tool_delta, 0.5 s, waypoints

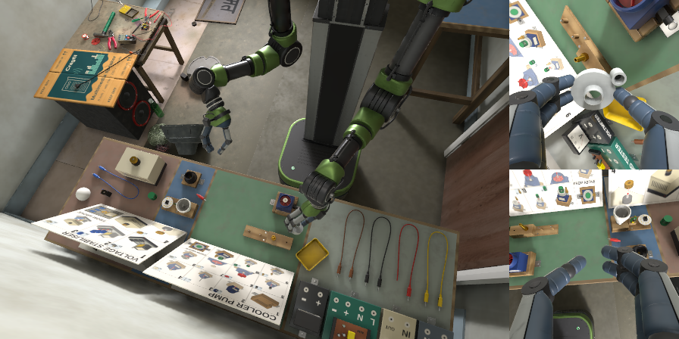R -248 885 470, -23 71 -67, -95 0 32, 20, tips 0 -19 146, 12 18 146, -12 18 147. L 28 999 215, -51 79 -34, 76 60 26, 48, tips 0 33 145, 12 -32 147, -12 -33 147. Base. Camera 1912, -11 91 40, 99 12 0

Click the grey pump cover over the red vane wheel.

R500499500500500500501t500500500i500500500m500501500 L510483494496480419485t500487497i500510498m500512498 B500500500
